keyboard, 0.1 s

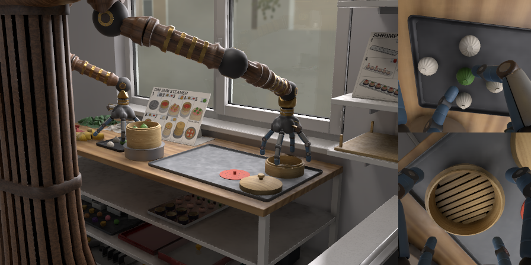R 372 587 1905, 0 100 0, -88 0 48, 185, tips 0 -102 179, 103 0 179, 0 103 179, -103 0 179. L -409 627 2365, -5 100 -1, -17 0 99, 43, tips 0 31 179, 146 0 158, 0 -31 179, -146 0 158. Base. Camera 670, 0 25 97, 100 0 0

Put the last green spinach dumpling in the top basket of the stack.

R> x1 L> f3 s1 x1
